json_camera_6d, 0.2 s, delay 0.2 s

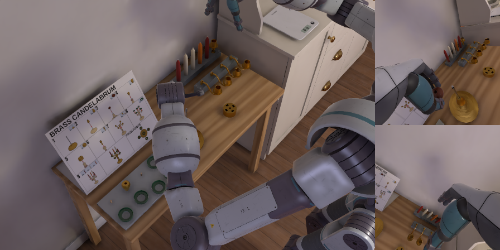R 132 -386 1575, 1 61 79, -75 -53 41, 119, tips 21 -14 152, 30 130 154, 6 130 155. L -46 -60 1622, 11 57 81, 32 75 -58, 31, tips 21 -33 153, 30 -84 154, 6 -84 154. Base. Camera 1485, -1 -61 -79
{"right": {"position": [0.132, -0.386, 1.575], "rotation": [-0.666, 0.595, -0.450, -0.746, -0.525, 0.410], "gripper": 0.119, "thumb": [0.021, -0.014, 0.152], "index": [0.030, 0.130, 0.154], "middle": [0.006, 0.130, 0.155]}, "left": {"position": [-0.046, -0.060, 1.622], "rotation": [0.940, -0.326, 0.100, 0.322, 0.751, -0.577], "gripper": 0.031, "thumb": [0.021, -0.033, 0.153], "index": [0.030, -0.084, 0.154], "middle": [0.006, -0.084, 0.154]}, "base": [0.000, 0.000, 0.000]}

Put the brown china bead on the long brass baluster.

{"right": {"position": [0.132, -0.385, 1.575], "rotation": [-0.666, 0.594, -0.451, -0.746, -0.525, 0.409], "gripper": 0.119, "thumb": [0.021, -0.014, 0.152], "index": [0.030, 0.130, 0.154], "middle": [0.006, 0.130, 0.155]}, "left": {"position": [-0.030, -0.073, 1.634], "rotation": [0.940, -0.327, 0.098, 0.321, 0.752, -0.576], "gripper": 0.016, "thumb": [0.022, -0.044, 0.150], "index": [0.029, -0.077, 0.153], "middle": [0.006, -0.082, 0.153]}, "base": [0.000, 0.000, 0.000]}
